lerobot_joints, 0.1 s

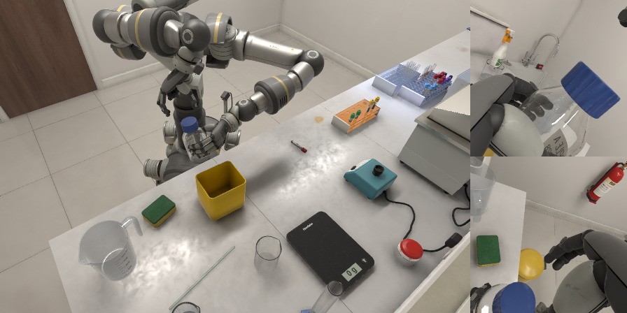R joints 130 -15 -92 57 -80 115 -36, 537 155 338, 4 23 -97, 27 -94 -21, 64, tips 13 1 104, 20 78 105, 5 78 105, -9 34 56, -18 33 50. L joints 88 83 -92 129 164 10 -6, 542 179 225, 27 -93 -26, -96 -25 -9, 57, tips 12 -5 104, 18 -75 105, 3 -75 105, -11 -76 102, -23 -80 90. Torso joints 248. Camera 1164 399 857, -67 -9 -74, -16 99 2
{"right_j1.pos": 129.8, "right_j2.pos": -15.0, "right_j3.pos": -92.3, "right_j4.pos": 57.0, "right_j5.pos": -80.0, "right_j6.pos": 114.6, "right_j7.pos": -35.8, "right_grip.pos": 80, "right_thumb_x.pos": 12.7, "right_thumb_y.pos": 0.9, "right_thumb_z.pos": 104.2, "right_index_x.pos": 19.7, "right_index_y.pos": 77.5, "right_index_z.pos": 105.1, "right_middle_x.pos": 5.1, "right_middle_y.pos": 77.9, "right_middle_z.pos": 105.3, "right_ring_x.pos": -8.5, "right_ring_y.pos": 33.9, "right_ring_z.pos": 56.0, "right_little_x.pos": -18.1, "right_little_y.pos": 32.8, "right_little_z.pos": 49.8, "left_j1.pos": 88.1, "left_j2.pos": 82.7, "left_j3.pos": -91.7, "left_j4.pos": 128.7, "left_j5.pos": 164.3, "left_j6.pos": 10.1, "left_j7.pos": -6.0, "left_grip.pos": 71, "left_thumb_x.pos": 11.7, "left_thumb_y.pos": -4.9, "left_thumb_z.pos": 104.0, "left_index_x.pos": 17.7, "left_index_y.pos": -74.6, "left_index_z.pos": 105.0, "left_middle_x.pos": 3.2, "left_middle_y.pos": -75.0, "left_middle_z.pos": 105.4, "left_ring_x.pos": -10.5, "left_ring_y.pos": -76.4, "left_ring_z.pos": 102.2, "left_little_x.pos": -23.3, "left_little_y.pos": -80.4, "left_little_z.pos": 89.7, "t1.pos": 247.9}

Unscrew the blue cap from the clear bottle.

{"right_j1.pos": 129.7, "right_j2.pos": -15.7, "right_j3.pos": -92.6, "right_j4.pos": 56.0, "right_j5.pos": -79.9, "right_j6.pos": 115.0, "right_j7.pos": -35.6, "right_grip.pos": 79, "right_thumb_x.pos": 12.8, "right_thumb_y.pos": 0.7, "right_thumb_z.pos": 104.2, "right_index_x.pos": 19.7, "right_index_y.pos": 77.3, "right_index_z.pos": 104.9, "right_middle_x.pos": 5.1, "right_middle_y.pos": 78.1, "right_middle_z.pos": 105.3, "right_ring_x.pos": -8.5, "right_ring_y.pos": 33.9, "right_ring_z.pos": 56.1, "right_little_x.pos": -18.0, "right_little_y.pos": 32.8, "right_little_z.pos": 49.6, "left_j1.pos": 88.3, "left_j2.pos": 81.8, "left_j3.pos": -92.0, "left_j4.pos": 128.4, "left_j5.pos": 164.9, "left_j6.pos": 10.6, "left_j7.pos": -6.7, "left_grip.pos": 52, "left_thumb_x.pos": 12.6, "left_thumb_y.pos": -50.9, "left_thumb_z.pos": 91.2, "left_index_x.pos": 17.3, "left_index_y.pos": -47.7, "left_index_z.pos": 101.4, "left_middle_x.pos": 3.1, "left_middle_y.pos": -60.9, "left_middle_z.pos": 102.6, "left_ring_x.pos": -10.7, "left_ring_y.pos": -69.2, "left_ring_z.pos": 102.2, "left_little_x.pos": -21.9, "left_little_y.pos": -78.5, "left_little_z.pos": 90.4, "t1.pos": 247.9}
